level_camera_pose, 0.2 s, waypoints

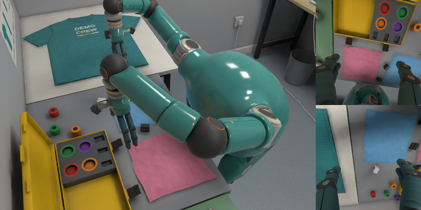R -173 712 1031, 1 100 -8, 38 -8 -92, 126, tips 0 -75 146, 12 74 147, -12 74 147. L -116 675 594, 0 100 0, -48 0 88, 126, tips 0 75 145, 12 -74 147, -12 -74 147. Base. Camera 1689, 0 70 72, 100 0 0
R457678508501600492538492408126t500500500i500500500m500500500 L471669398500600500452500588126t500500500i500500500m500500500 B500500500

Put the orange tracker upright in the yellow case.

R455680508502599489536489407126
